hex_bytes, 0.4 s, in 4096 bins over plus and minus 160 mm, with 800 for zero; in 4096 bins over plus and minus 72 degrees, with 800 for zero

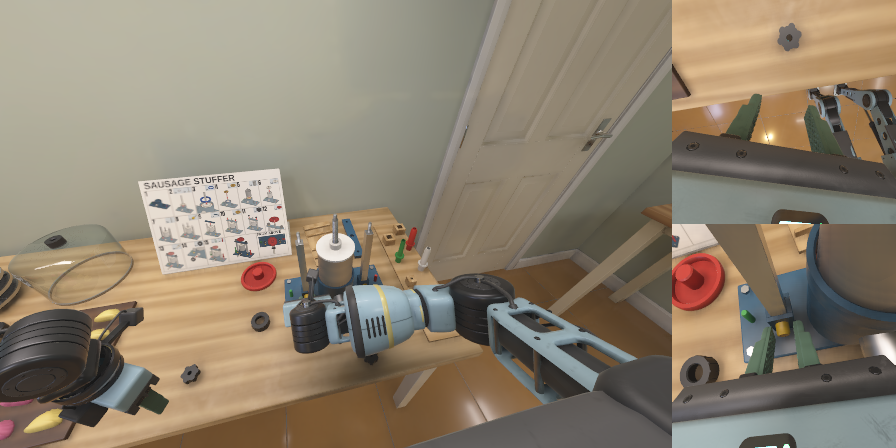R -79 563 343, -15 71 69, 98 0 20, 24. L -336 487 102, 0 100 -1, 98 0 -19, 54. Base. Head -12 40. Camera 1362, 0 64 77, 100 0 0

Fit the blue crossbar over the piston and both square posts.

80180A670800800800C7B800800800800800800819800800800800800
